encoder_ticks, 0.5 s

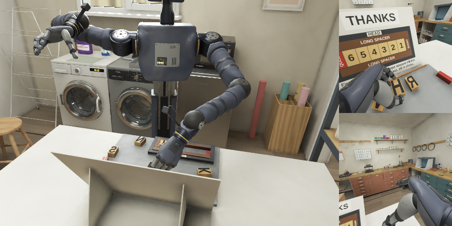R joints 63 111 -38 141 -127 61 -64, 443 -405 431, 74 21 -64, 51 -80 32, 96, tips 15 -12 123, 21 106 124, 4 106 125, -13 107 122, -28 104 102. L joints 65 16 -80 69 75 -37 36, 626 -78 71, -20 -50 -84, -93 37 0, 28, tips 15 -17 124, 15 -76 125, 7 -44 71, -10 -40 63, -21 -39 57. Torso joints 757. Base. Camera 1309 -81 627, -89 8 -45, 7 100 3
2762,3310,1614,3655,602,2745,1320,96,15,-12,123,21,106,124,4,106,125,-13,107,122,-28,104,102,2791,2234,1143,2828,2899,1630,2458,28,15,-17,124,15,-76,125,7,-44,71,-10,-40,63,-21,-39,57,757,0,0,2048

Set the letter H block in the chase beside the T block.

2762,3309,1615,3655,603,2747,1320,96,15,-12,123,21,106,124,4,106,125,-13,107,122,-28,104,102,2721,2448,1146,3227,2641,1559,2787,13,16,-38,120,17,-55,121,7,-44,66,-10,-40,58,-21,-40,53,757,0,0,2048
